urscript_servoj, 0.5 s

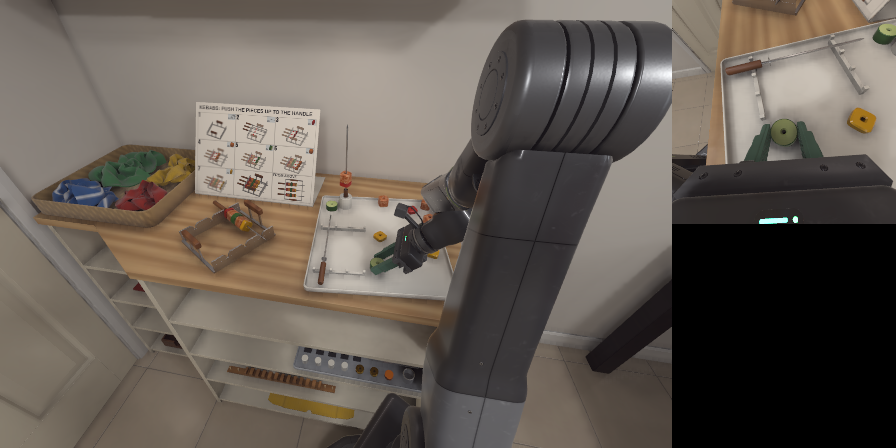R joints -30 27 100 51 60 67, 347 291 144, -27 61 -74, 91 41 0, 37. Torso joints 380. Base. Head 40 39. Camera -103 55 673, 60 49 -63, 64 -77 0
servoj([-0.5259, 0.4680, 1.7477, 0.8821, 1.0389, 1.1644])
rq_move(170)
set_torso([0.380])
set_base([0.000, 0.000, 0.0000])
set_head([0.6906, 0.6812])

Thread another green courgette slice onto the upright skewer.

servoj([-0.5434, 0.3518, 1.6751, 0.8098, 1.1516, 1.3487])
rq_move(193)
set_base([0.000, 0.000, -0.0004])
set_head([0.6894, 0.6813])
